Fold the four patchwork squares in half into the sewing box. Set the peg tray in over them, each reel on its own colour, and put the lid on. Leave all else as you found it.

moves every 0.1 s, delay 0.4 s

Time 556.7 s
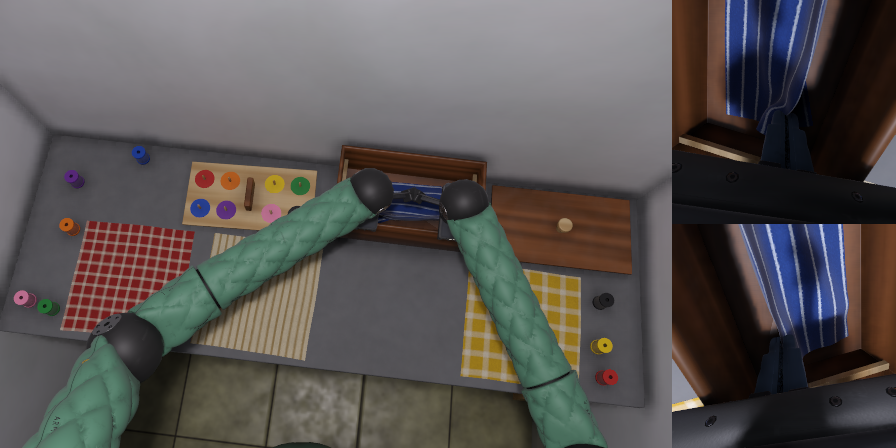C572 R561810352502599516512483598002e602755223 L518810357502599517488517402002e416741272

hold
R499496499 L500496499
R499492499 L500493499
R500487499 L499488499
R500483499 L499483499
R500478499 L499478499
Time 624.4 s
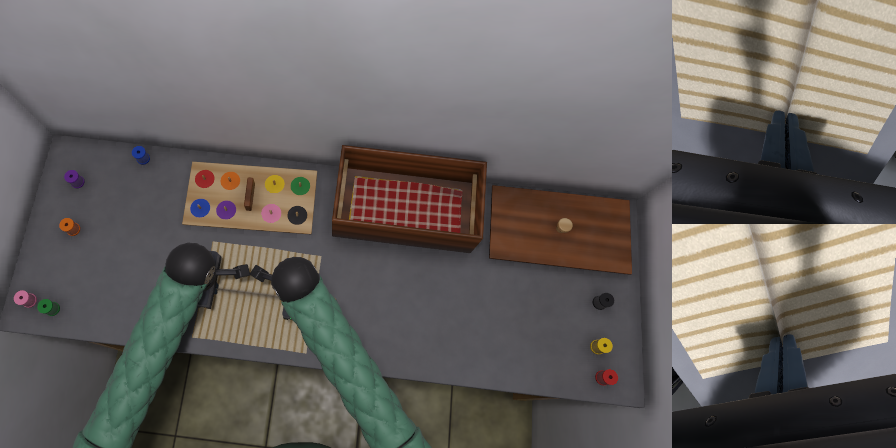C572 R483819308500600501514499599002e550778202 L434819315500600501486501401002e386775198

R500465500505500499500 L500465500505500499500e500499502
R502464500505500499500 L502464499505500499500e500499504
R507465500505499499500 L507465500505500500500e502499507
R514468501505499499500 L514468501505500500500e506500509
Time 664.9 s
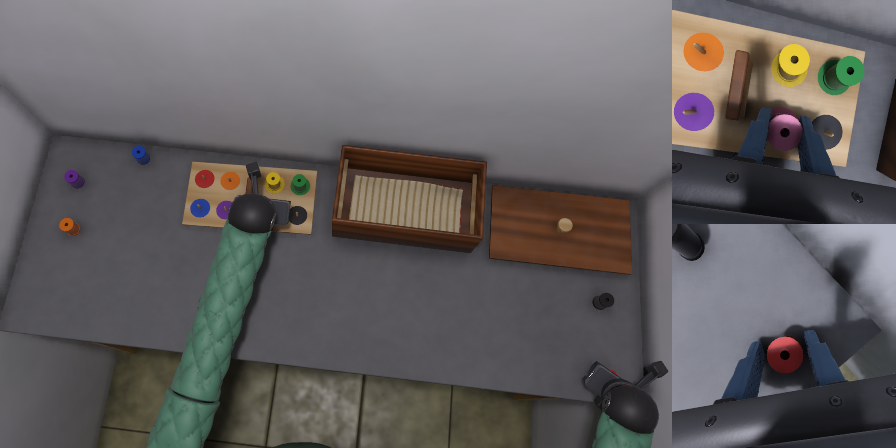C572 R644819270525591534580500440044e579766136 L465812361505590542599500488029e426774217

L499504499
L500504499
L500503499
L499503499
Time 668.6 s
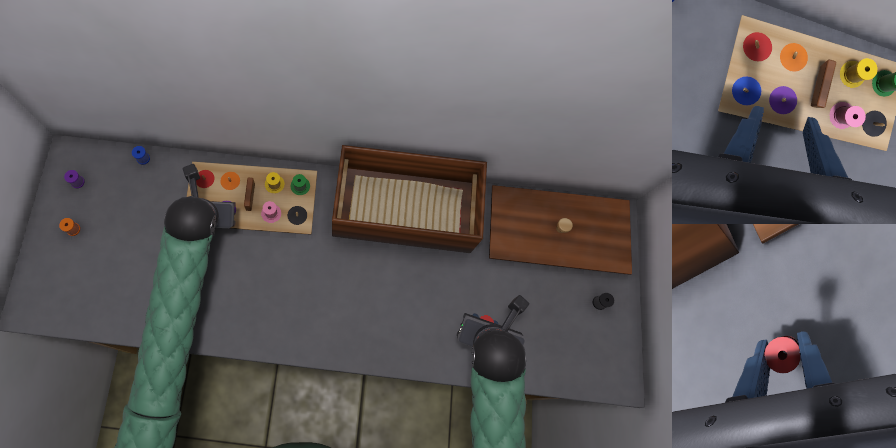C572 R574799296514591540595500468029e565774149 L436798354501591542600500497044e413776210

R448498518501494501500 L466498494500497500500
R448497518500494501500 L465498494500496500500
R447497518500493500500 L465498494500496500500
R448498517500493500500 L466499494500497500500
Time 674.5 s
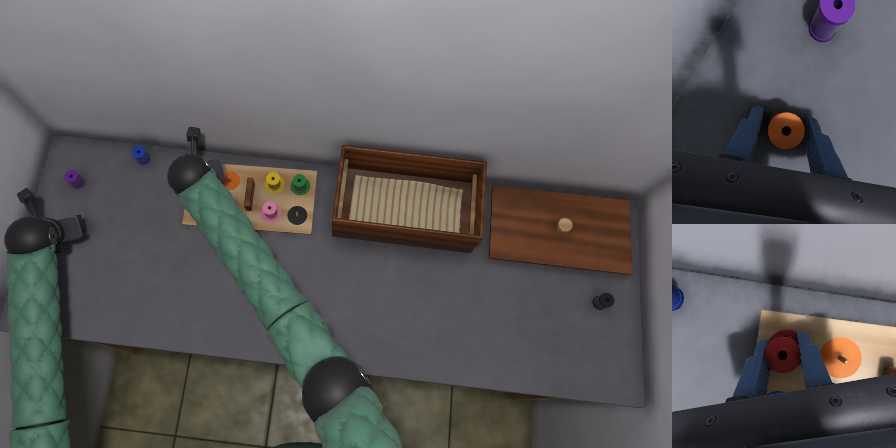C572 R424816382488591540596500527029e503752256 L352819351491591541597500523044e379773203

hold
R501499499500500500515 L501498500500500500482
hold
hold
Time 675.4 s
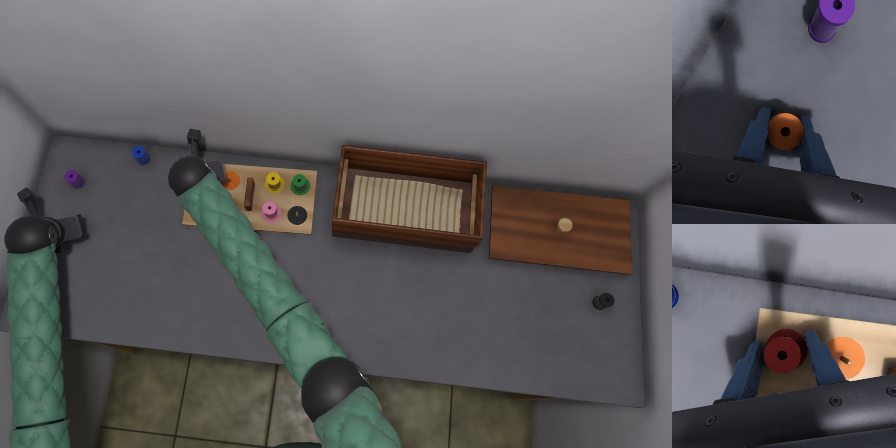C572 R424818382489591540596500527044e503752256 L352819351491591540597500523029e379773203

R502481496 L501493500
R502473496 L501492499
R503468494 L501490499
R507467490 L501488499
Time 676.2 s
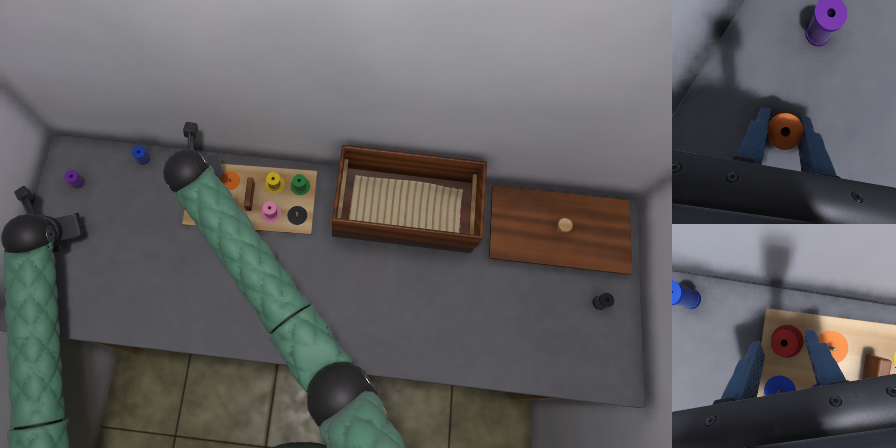C572 R425805379488591541596500527044e505754254 L352816351491591541597500523029e379773203

R537496466500503500500e528518475 L503480500
R537497466500503500500 L506481502500501500500
R538498466500504500500 L510482503
R537498467500504500500 L514485504500502500500
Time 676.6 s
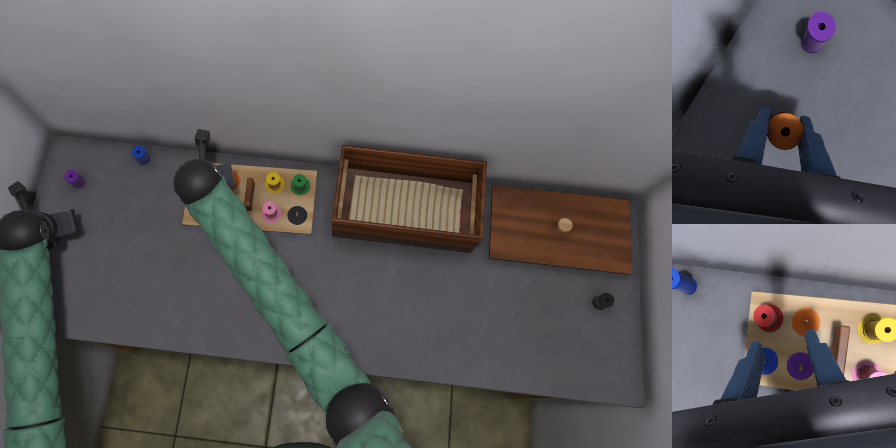C572 R435797370490591541597500524044e513761246 L352810350491591540597500523029e378772203

R538498467500503500500 L518488505500502500500
R540497467499503500500 L521492506500503500500
R541497469499504500500 L524495506500503500500
R542498472500504499500 L525497507500503500500
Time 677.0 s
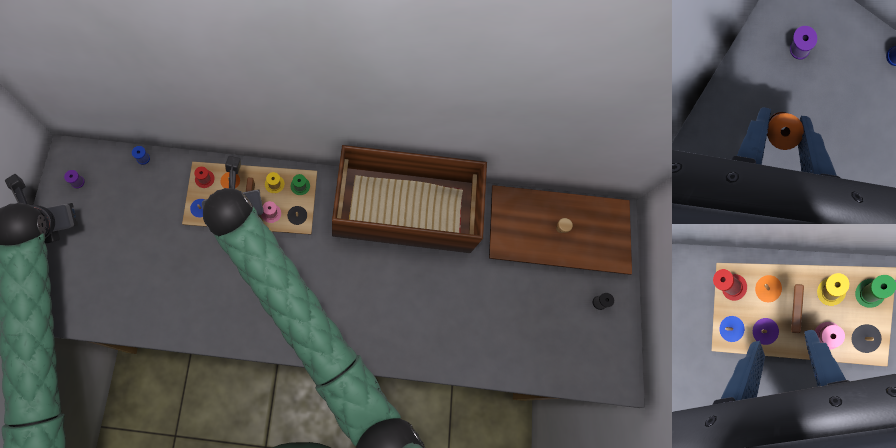C572 R451796356491590542598500520044e526769232 L355802352491591541598500522029e378772205

R544499474500504499500 L527498508501504500500
R545498476500504500500 L525498508501504500500
R548499477500505500500 L525498507500503500500
R551499479500506500500e531501477 L526498507500503500500
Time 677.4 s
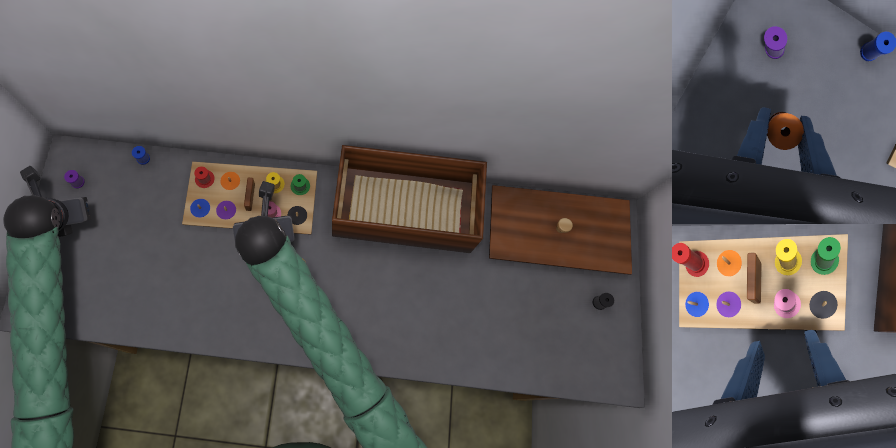C572 R467795343493591542599500515044e538774219 L364800355493591541598500517029e380772208

R550499483500506500500 L525498507500503500500
R552500485500506500500 L525498507500504500500
R554500487500506500500 L525498507500504500500
R554499488500506500500 L525498507500503500500
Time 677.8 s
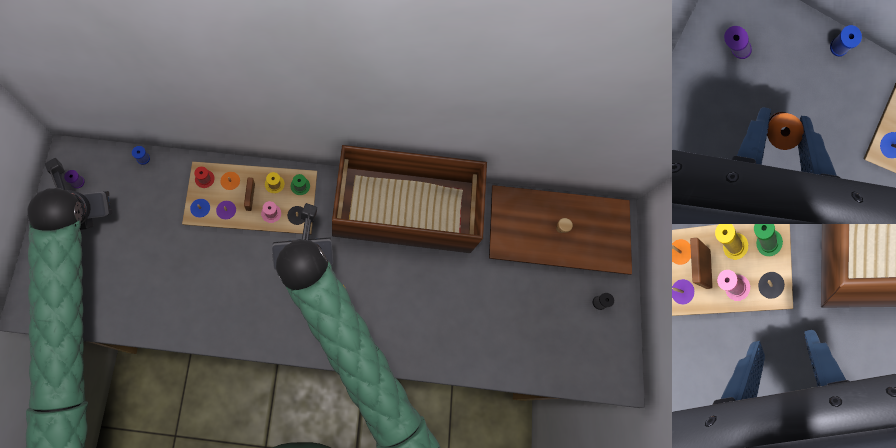C572 R485795334496591542600500509044e551777206 L373800358495591542599500513029e384772211

R555500488500506500500 L526498508500503500500
R554500489500506499500 L525498507500503500500
R553500489500505499500 L525499507500504500500
R554500488500506500500 L525499507500504500500
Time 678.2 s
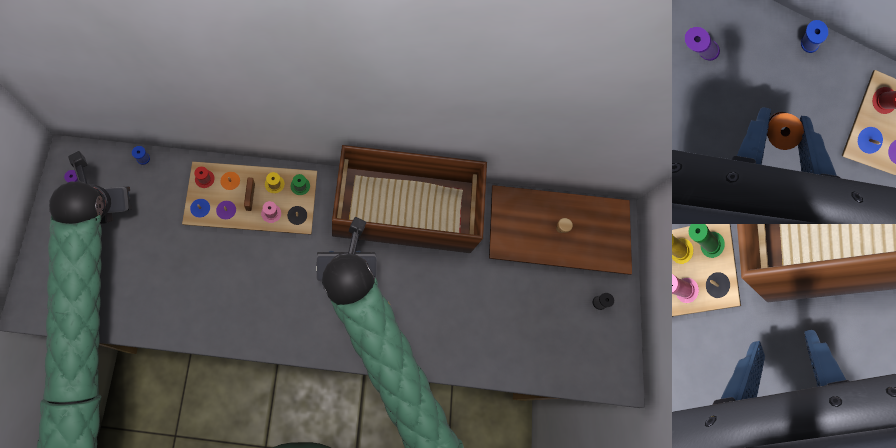C572 R509795327500591543600500500044e563777196 L385800362497591542600500507029e387772214

R554500489500506500500 L525498507500503500500
R554500488500506500500 L525498507501503500500
R553499489500506500500 L524498507501503500500
R553500489500506499500e525490487 L524499507500504500500
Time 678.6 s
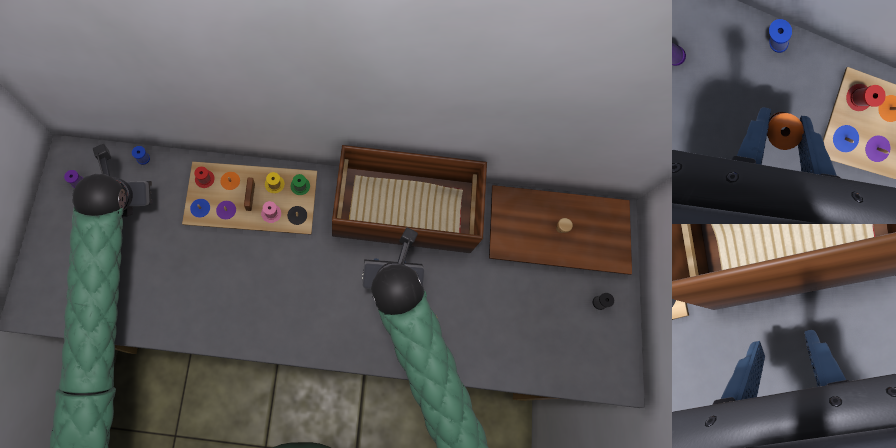C572 R529796323503591542600500492044e575775186 L394800365499591542600500503029e392772217

R552500489500505499500 L524498507500504500500
R552499488500505500500 L523498507500503500500
R552499488500506500500 L524499507500503499500
R552499489500506499500 L524499507500503499500
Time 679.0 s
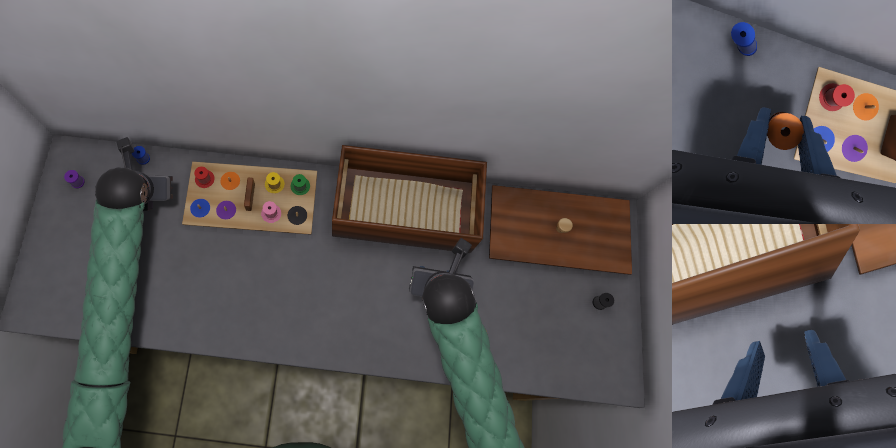C572 R555796319507591542598501483044e585771178 L406800369501591542600500497029e396771221

R551500488500506499500 L523498507500503500500
R552499488500506500500 L523498507500503500500
R552499488500506500500 L524499507500504500500
R554498489500506499500 L524499507501504500500
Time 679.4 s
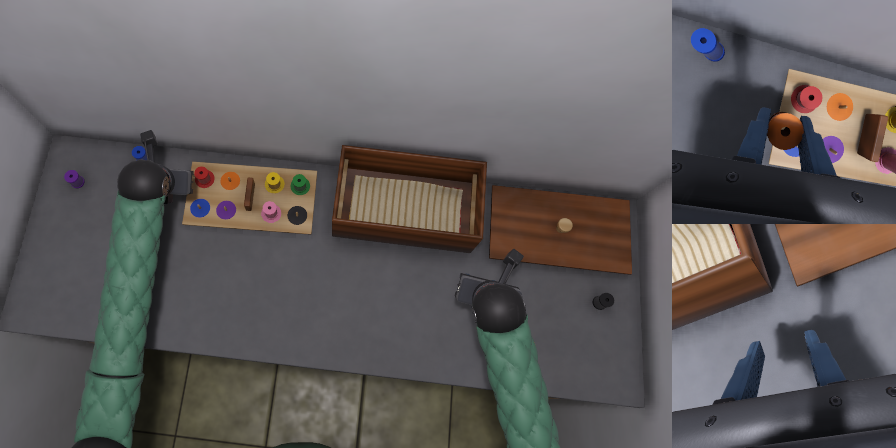C572 R578797314510591541597500475044e596767170 L417800372503591542600500492029e400770225

R552500488500506499500 L522499507501503500500
R551499489500506500500 L520499506500503500500
R551499488500506500500 L518499505500503500500
R552499489500506500500 L516501504500502499500
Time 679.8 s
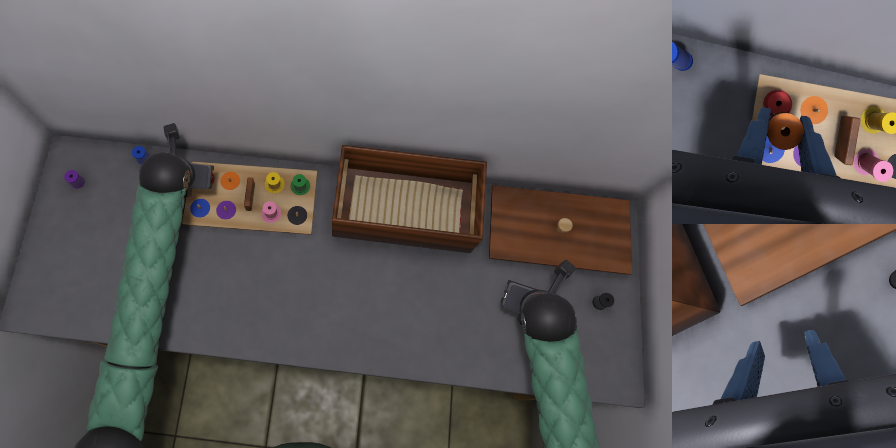C572 R601797310514591540594500466044e603762163 L427800376505591541599500487029e404769229

R551500489500505499500 L514503504500502499500
R544504492500505499500 L510506503
R537510496500505499500 L507510502500501500500
R528517502 L504511500
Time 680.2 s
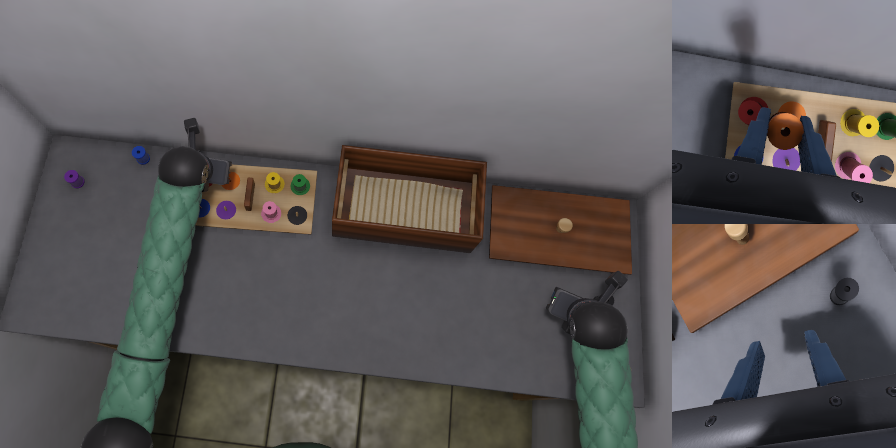C572 R623798306517591538591500458044e609758159 L436800379507591541599501483029e408768233

R520522506 L501511500
R512524509 L500510499
R508526510 L499509499
R506524509 L499507499
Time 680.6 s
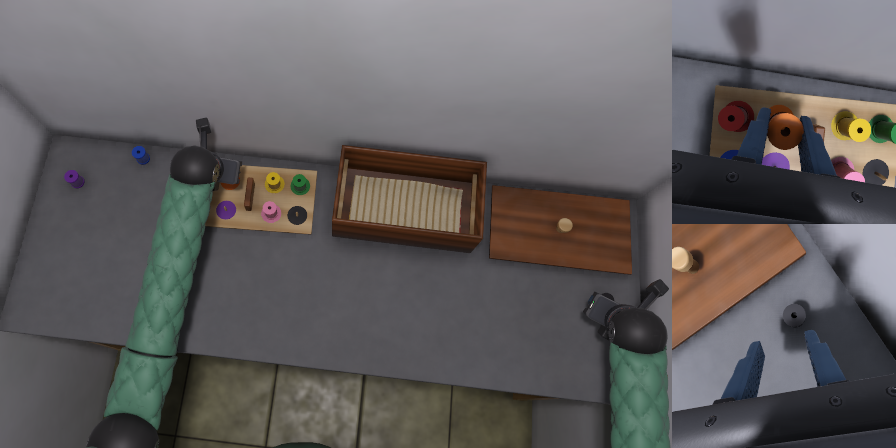C572 R641801304520591537588500452044e613755157 L440804380508591541598500481029e411767234

R504522508 L499505499
R502514506 L499502499
R501508503 L499501499
R500503501
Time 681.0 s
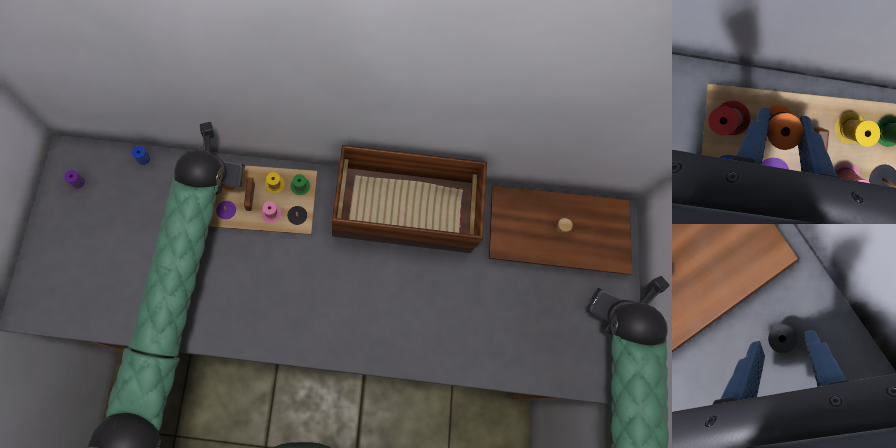C572 R647813308520591537588500452044e613756162 L441809381508591541598500481029e411767234

hold
hold
hold
hold
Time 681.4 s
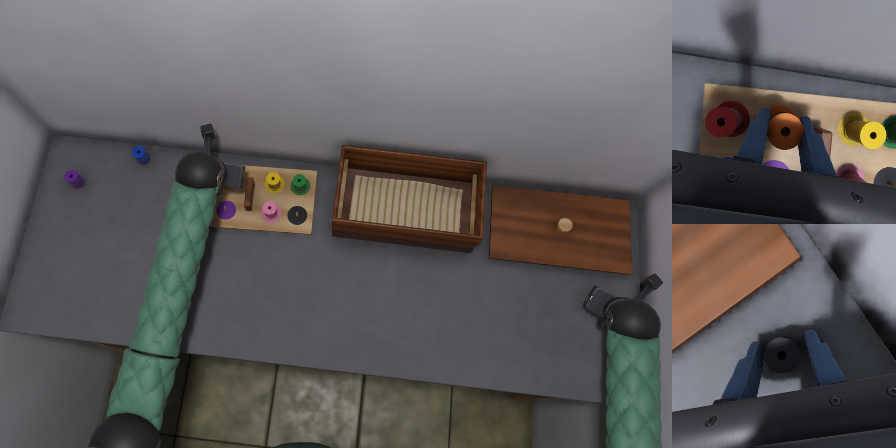C572 R648819310520591537588500452044e611757166 L441810381508591541598500481029e411768234

L499499499
R498499499 L498499499
L497499499
R498498499
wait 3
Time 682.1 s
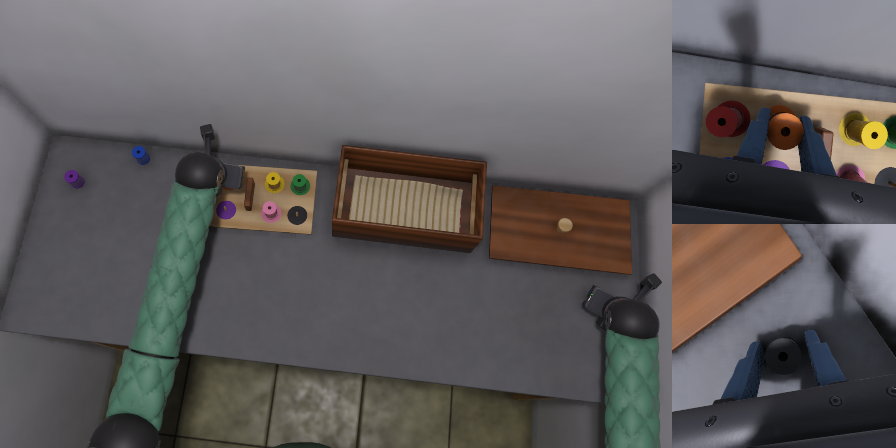C572 R648819310520591537588500452044e611757166 L440810381508591541598500481029e411768234

L500500499
L500501498
L500503498
L499504499
L499504499
L499504499
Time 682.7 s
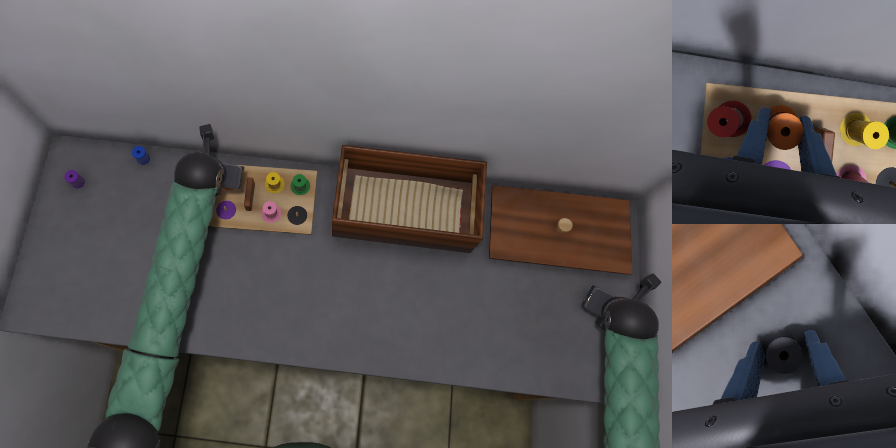C572 R648819310521591537588500452044e611758166 L440811381508591541598500481029e411768234

L499504499
L499504499
L499503499
L500503499
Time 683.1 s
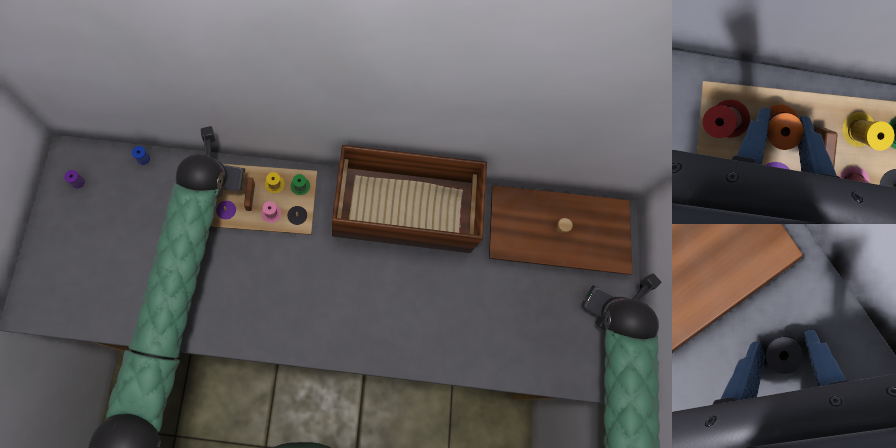C572 R648819310521591537588500452044e611758166 L440813380508591541598500481029e411768234

L500503499
L499504499
L499504499
L499504499
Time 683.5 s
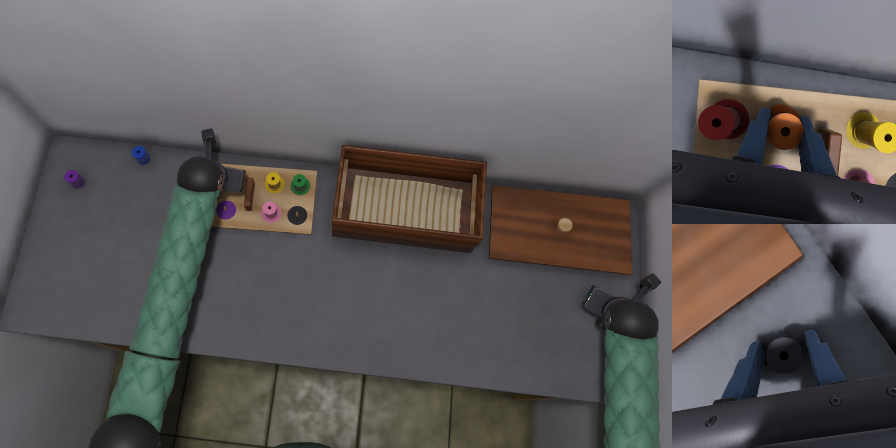C572 R648819310521591537588500452044e611758166 L440815380508591541598500481029e411768233

L499502499
hold
hold
R499498499500500500481 L499499499500500500515
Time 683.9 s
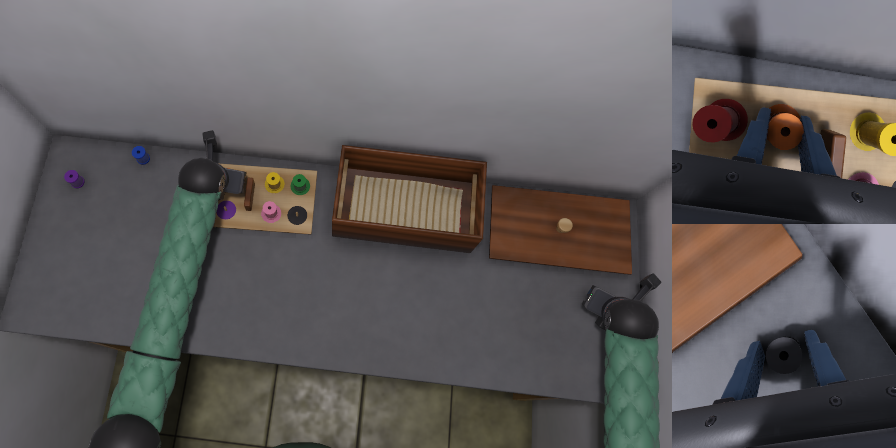C572 R648819310521591537588500452044e611758166 L440817380508591541598500481029e411768233

hold
hold
hold
hold
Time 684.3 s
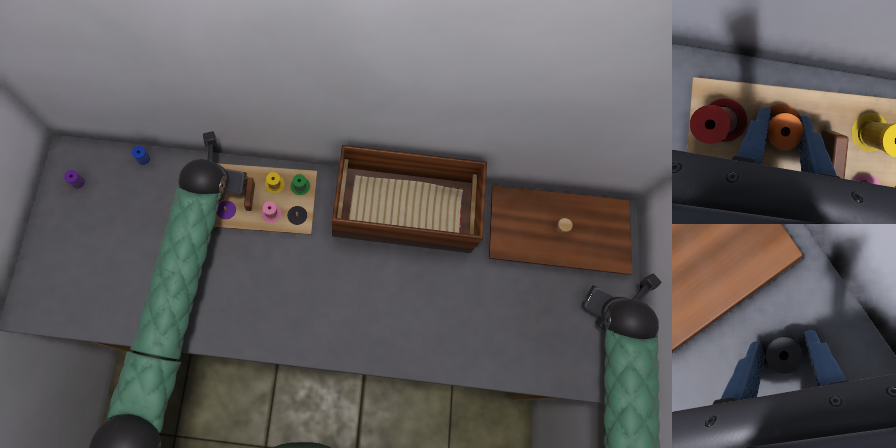C572 R648819310521591537588500452044e611758166 L440818380508591541598500481029e411768233

R499495499 L499496499
R499490499 L499494499
R500483499 L499492498
R499477499 L499490498
R498470499 L499486498
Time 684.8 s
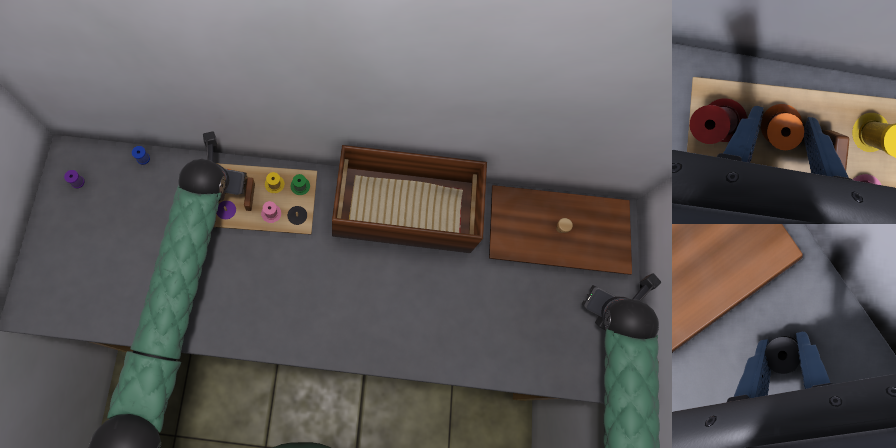C572 R648819310520591537588500452028e611758166 L440818380508591541598500481044e411768233

R494465500 L499482497
R483468501 L498479496
R470473502500498500500 L497477496
R458484504500497500500 L495477496e502499503
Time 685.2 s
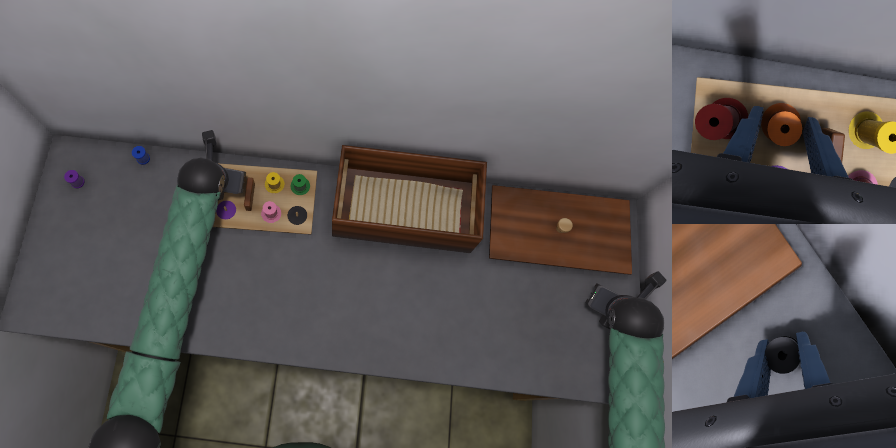C572 R648814310521591537588500452028e612756166 L440816380508591541598500481044e411768233

R450492505500497500500 L492477496500499500500
R447497506500497500500 L486481496500498500500
R446497506500496500500 L480485496500498500500
R446497506501496501500 L474490496500497500500
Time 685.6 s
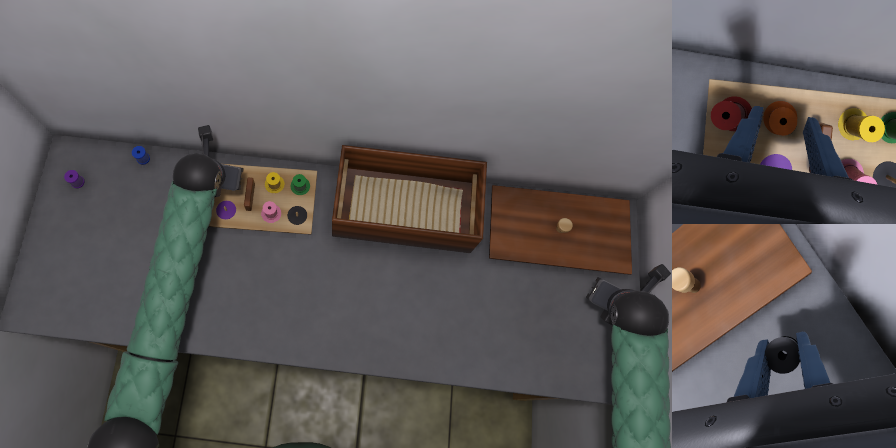C572 R641801311520591537588500453028e613756165 L440808379508591541598500481044e410768233

R446498505501497501500 L469494496500496500500
R447498505500497500500 L466497496500495500500
R446498505500496500500 L464497496500495500500
R447498505500496500500 L464498496500495500500
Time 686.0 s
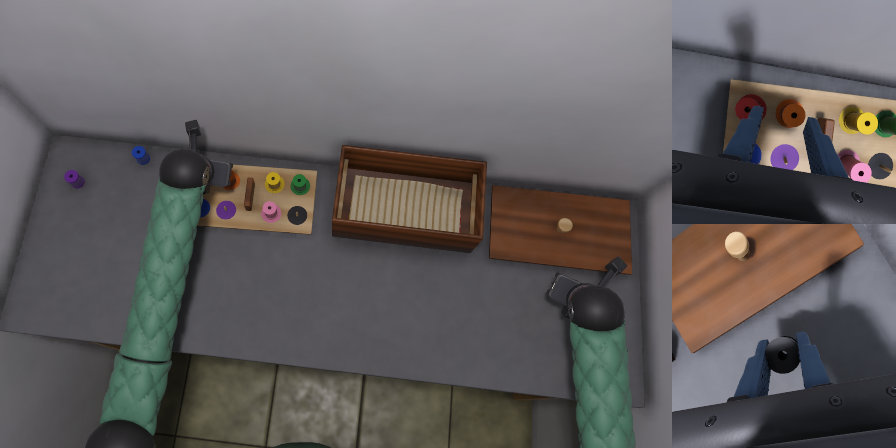C572 R620799314518591538590499457028e607760166 L434800378507591541599500483044e408769231

R446498506500496500500e482510516 L463498496501495500500
R446497506500497500500e481510517 L462498496501495500500
R447498505500497500500 L463498496500495500500
R445498505500496501500 L463499496500495500500
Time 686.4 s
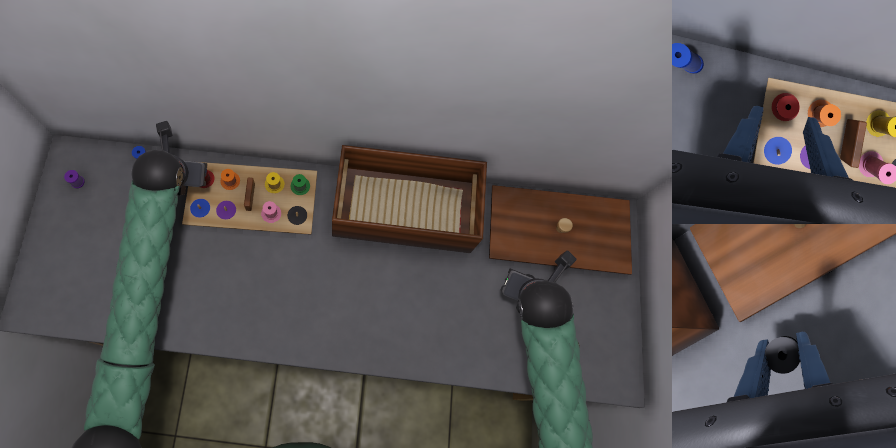C572 R597799316516591539593500462028e599765169 L421799376504591541600500490044e403769229

R446498505500496501500 L462498496500495500500
R445498505500496500500 L462498496500495500500
R447497505500497500500 L464498497500495500500
R446498505500497500500 L463498496500495500500
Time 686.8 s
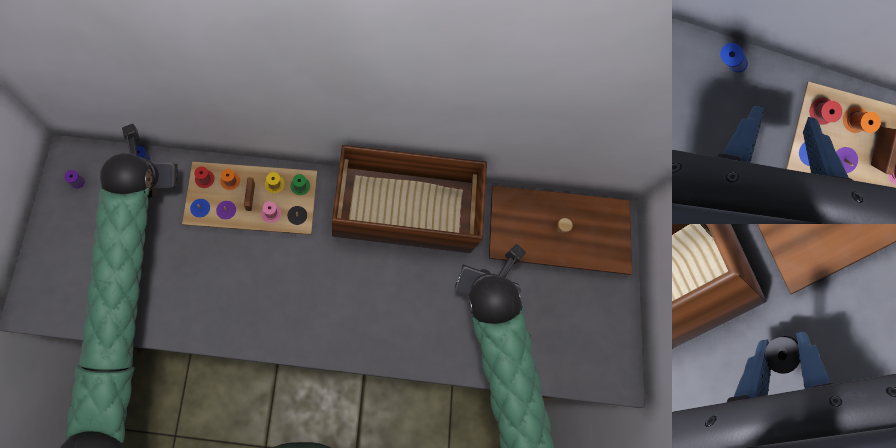C572 R574799318514591540594500467028e591769174 L405798375501591542600500497044e397769227

R445498506500496500500 L462498496500494500500
R446498505500496500500 L463498496500494500500
R447498505500497501500 L463498496501495500500
R447498505501497501500 L463498496501495501500
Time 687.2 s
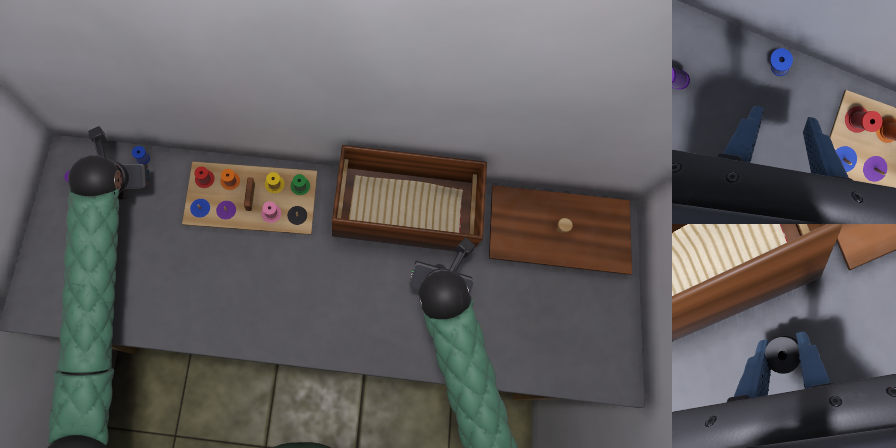C572 R552799321512591540596500472028e580773179 L390798373498591542600500505044e391769225

R447498505501496500500e473504521 L465499496500495501500
R447498507500496500500e473503523 L468499497500495500500
R449498509500496500500e470502525 L471501498500496500500
R449498513500496501500e469501527 L474505500500496500500
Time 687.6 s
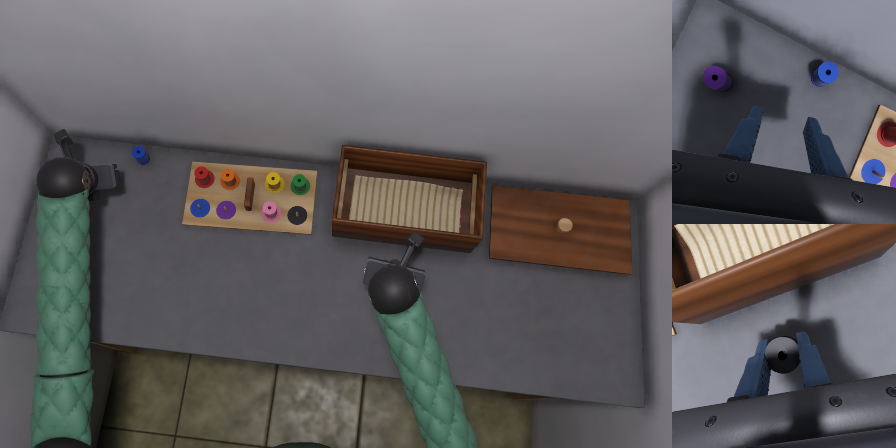C572 R529798323510591541597500476028e568777186 L374798372495591542599500513044e385768224

R452499517500496501500 L480509503500497500500
R456499524500496500500 L485512505
R462499530500496500500 L489514506500499500500
R472499538500496500500 L493516506
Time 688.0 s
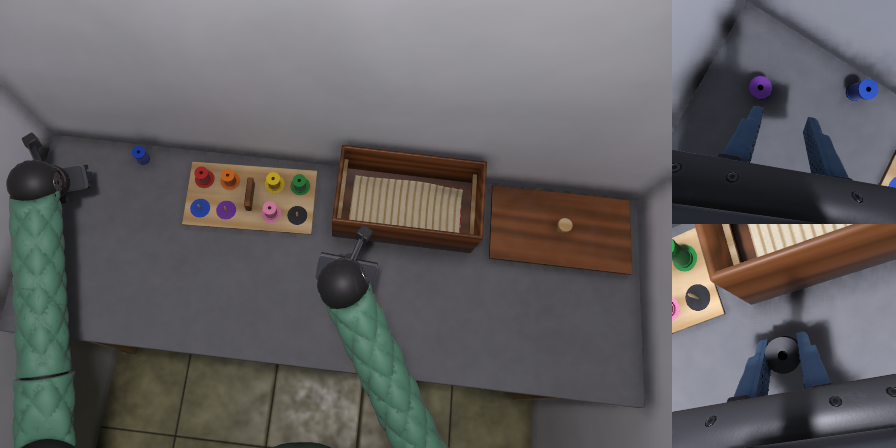C572 R506798327508591542598500482028e556778193 L359799371492591542598500519044e380767224

R481499544501495501500 L496517507
R489500544501496501500 L498517508
R493502538500497500500 L499516507
R495508530500497500500 L499515506
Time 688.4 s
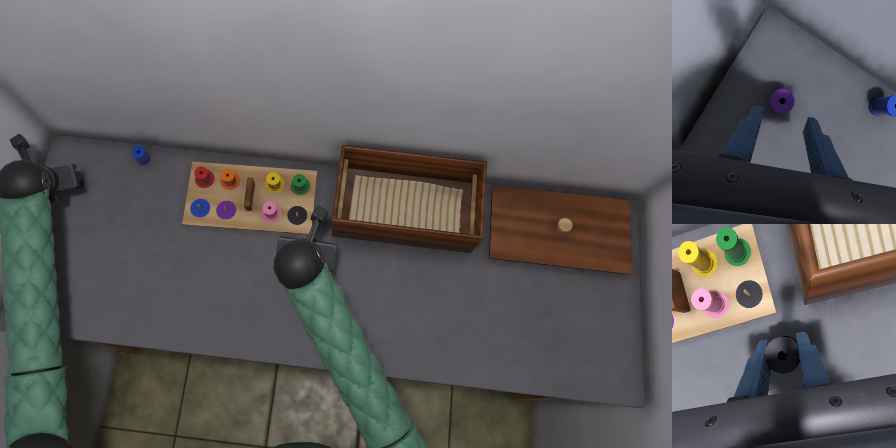C572 R487798336506591542599500487028e544777206 L352804373491591541598500522044e378765226

R497515520 L499513505
R499518509 L500510504
R501518501 L500507503
R501514499 L501503502
